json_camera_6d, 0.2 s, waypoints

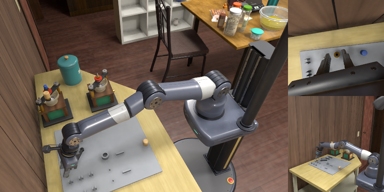R -343 320 985, -32 79 53, -51 -61 60, 34. Base. Camera 977, -1 -70 -71
{"arm": {"position": [-0.343, 0.320, 0.985], "rotation": [-0.794, 0.076, -0.603, -0.515, -0.612, 0.601], "gripper": 0.034}, "base": [0.000, 0.000, 0.000]}

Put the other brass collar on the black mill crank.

{"arm": {"position": [-0.342, 0.330, 0.995], "rotation": [-0.794, 0.077, -0.603, -0.515, -0.612, 0.601], "gripper": 0.034}, "base": [0.000, 0.000, 0.000]}
